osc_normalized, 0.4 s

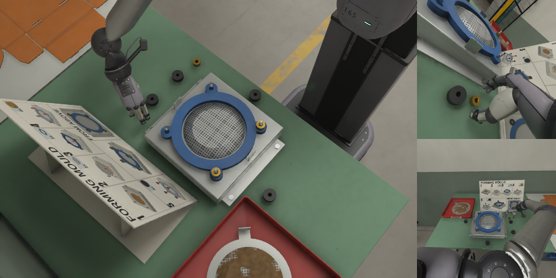R 543 -317 32, 0 0 -100, 39 92 0, 49, tips 13 8 104, 20 70 105, 6 70 106, -9 34 55. Base. Camera 768 176 991, -27 -29 -92, -68 74 -3

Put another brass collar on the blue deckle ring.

[-0.007, 0.003, -0.106, 0.000, 0.000, 0.000, 0.25, 0.003, 0.084, 0.000, 0.000, -0.076, 0.000, -0.006, -0.077, -0.006, 0.000, 0.000, 0.000, 0.000, 0.000, 0.000]
